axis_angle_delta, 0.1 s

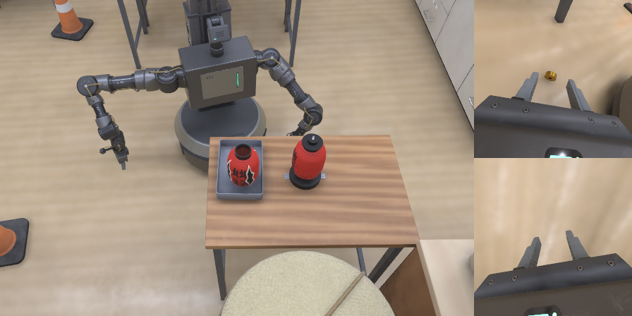R 161 -607 210, 3 -14 -99, -97 -25 0, 50. L 418 122 57, 38 -73 -57, -82 -55 16, 56. Base. Camera 1564 -316 2032, -56 15 -81, 28 96 -1

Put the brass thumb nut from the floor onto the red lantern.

right position: 0.0 0.0 0.0
left position: -0.1 0.0 -0.3; rotation: -0.04 -0.87 -0.49 12.1
base: 0.0 0.0 0.0
